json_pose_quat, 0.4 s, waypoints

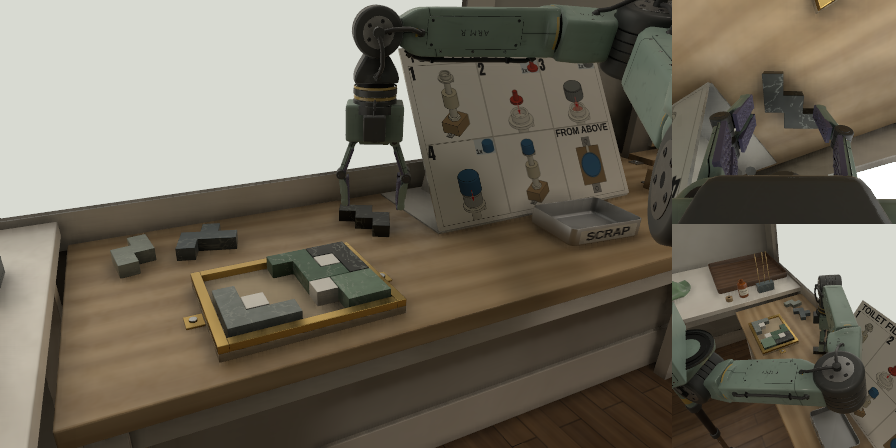R 670 117 52, 0 0 -100, 43 90 0, 73. Base. Camera -21 444 344, 85 -33 -41, -36 -93 0
{"arm": {"position": [0.670, 0.117, 0.052], "rotation": [0.001, -0.219, -0.976, 0.002], "gripper": 0.073}, "base": [0.000, 0.000, 0.000]}

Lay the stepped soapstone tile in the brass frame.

{"arm": {"position": [0.670, 0.117, 0.030], "rotation": [0.001, -0.218, -0.976, 0.001]}, "base": [-0.001, 0.000, 0.000]}
